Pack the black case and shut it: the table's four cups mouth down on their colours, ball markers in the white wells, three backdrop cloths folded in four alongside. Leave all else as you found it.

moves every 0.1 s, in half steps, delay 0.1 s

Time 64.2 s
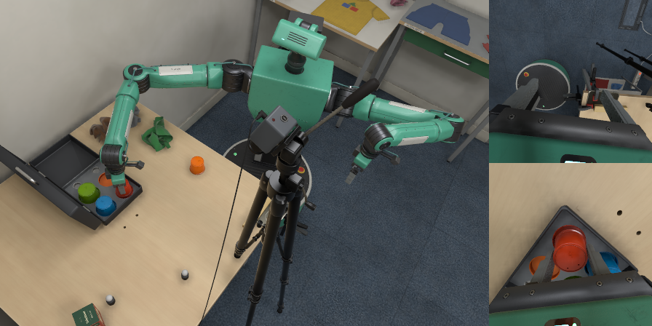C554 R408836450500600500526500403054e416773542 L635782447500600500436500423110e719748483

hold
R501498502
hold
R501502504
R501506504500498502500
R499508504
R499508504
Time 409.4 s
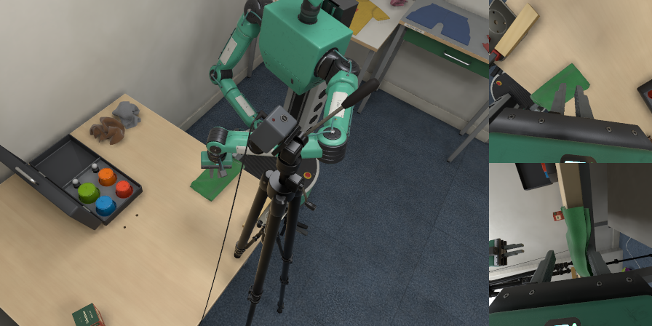C554 R521850502443508418505600507052e502830623 L501800446500600500400500491016e593728436

R501498502500500500486
R501500502
R501500502500500500492
R503502505
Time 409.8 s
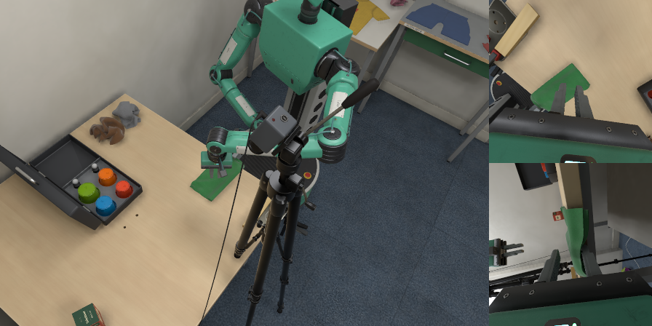C554 R521851502443508418505600507030e502830624 L501800446500600500400500491016e593728436

R503500505500500500492
R501500504
R501500502500500500492
R501502504
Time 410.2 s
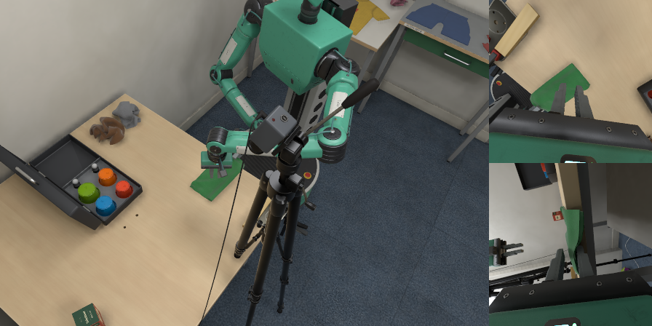C554 R522851502443509418505600507014e503830624 L501800446500600500400500491016e593728436

R501500504500500500494
R501500504
R501500502
R501500502
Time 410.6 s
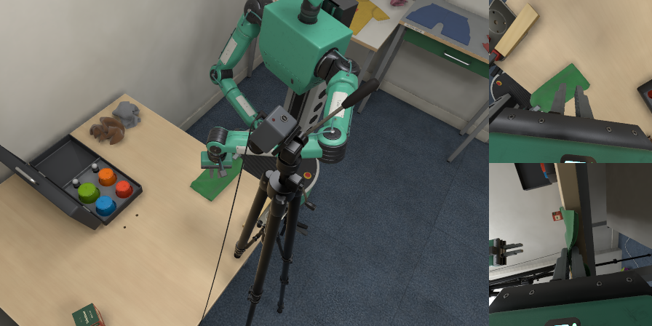C554 R522851503443509418505600507006e503830624 L501800446500600500400500491016e593728436

hold
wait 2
R500500502500500500495
hold
hold
